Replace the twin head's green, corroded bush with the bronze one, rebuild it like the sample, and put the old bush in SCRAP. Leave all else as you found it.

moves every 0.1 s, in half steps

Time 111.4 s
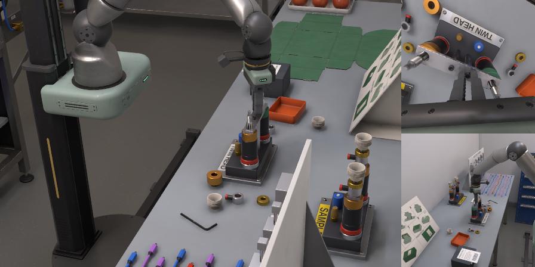C530 R531708639501600500481500598008e478601695

hold
R498502501500490500500
R498502501498450501500
R498502501500406503500
R498502501501386502500
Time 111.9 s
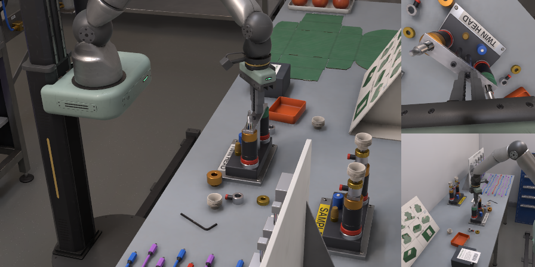C530 R531707639500600499447501585008e477600692

R498502501503384500500
R500502500500382500500
R500502500500382500500
R500502500500382500500
R500502500500382500500
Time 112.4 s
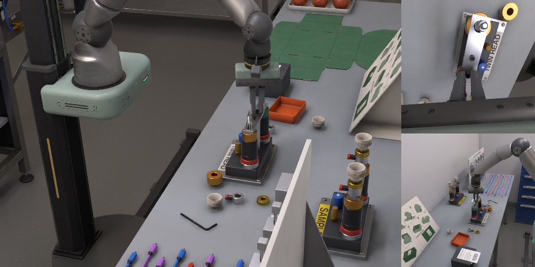C530 R531707639500600500400500490008e471598684

R500502500500382500500
R500502500500384500500
R500502500500384500500
R500502500500382500500
R500502500500382500500
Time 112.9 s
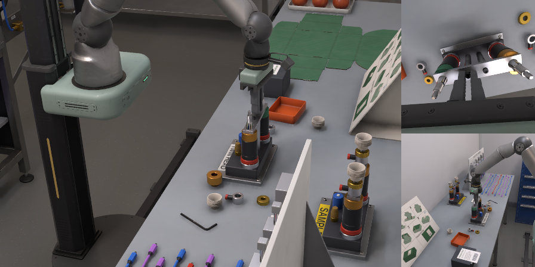C530 R531707639500600500465500406008e466598676

R500502500500382500500
R500502500500384500500
R500502500500384500500
R501502502500382500500
R501502502500382500500
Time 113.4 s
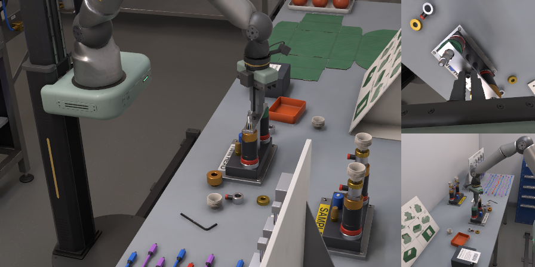C530 R531707638500600500569500427008e462599668

R501502502500384500500
R501502502500384500500
R500502500500384500500
R498502501500388500500e480512462
R500502500500416500500
